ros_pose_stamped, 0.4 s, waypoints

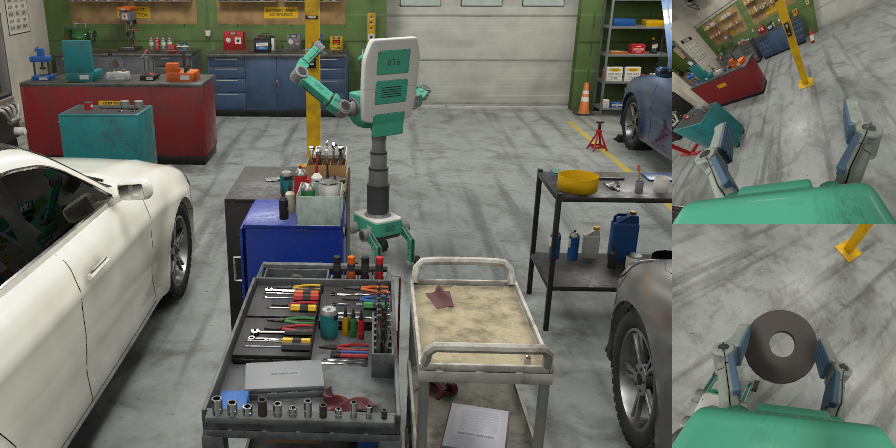R 477 -240 676, 70 10 -71, 14 -99 0, 76. L 550 199 1015, 89 -38 -26, -44 -88 -19, 116. Base. Camera -4256 2889 1643, 81 -48 -33, -51 -86 0
right_pose: {position: {x: 0.4771, y: -0.2401, z: 0.6759}, orientation: {x: -0.922, y: -0.065, z: -0.381, w: 0.027}}
right_gripper: {position: 0.0763}
left_pose: {position: {x: 0.5496, y: 0.1989, z: 1.0146}, orientation: {x: 0.758, y: -0.236, z: 0.605, w: 0.065}}
left_gripper: {position: 0.1160}
base: {forward: 0.0000, left: 0.0000, turn_left: 0.000}

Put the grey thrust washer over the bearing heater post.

right_pose: {position: {x: 0.4770, y: -0.2408, z: 0.6762}, orientation: {x: -0.922, y: -0.065, z: -0.382, w: 0.028}}
right_gripper: {position: 0.0675}
left_pose: {position: {x: 0.5496, y: 0.1979, z: 1.0147}, orientation: {x: 0.758, y: -0.236, z: 0.605, w: 0.064}}
base: {forward: 0.1295, left: 0.0053, turn_left: 0.003}
